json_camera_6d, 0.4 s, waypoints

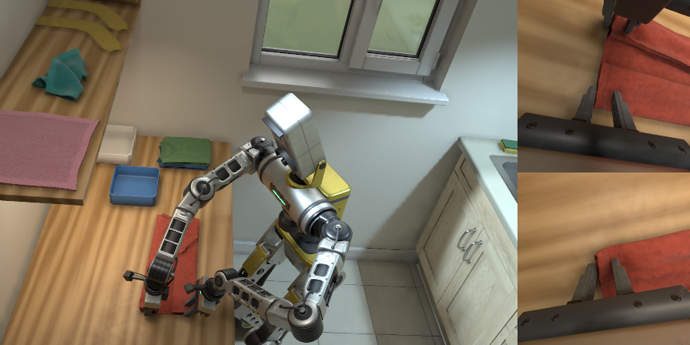R -348 426 1650, -30 68 67, -3 -70 71, 26. L -224 435 1666, -62 56 55, -4 -72 69, 26. Base. Camera 2226, 14 -75 -64
{"right": {"position": [-0.348, 0.426, 1.650], "rotation": [-0.954, -0.193, -0.231, -0.030, -0.704, 0.709], "gripper": 0.026}, "left": {"position": [-0.224, 0.435, 1.666], "rotation": [-0.785, -0.405, -0.469, -0.041, -0.721, 0.692], "gripper": 0.026}, "base": [0.000, 0.000, 0.000]}

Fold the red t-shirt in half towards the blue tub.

{"right": {"position": [-0.348, 0.427, 1.656], "rotation": [-0.954, -0.189, -0.235, -0.036, -0.703, 0.711], "gripper": 0.019}, "left": {"position": [-0.225, 0.434, 1.670], "rotation": [-0.790, -0.402, -0.463, -0.041, -0.719, 0.694], "gripper": 0.019}, "base": [0.000, 0.000, 0.001]}
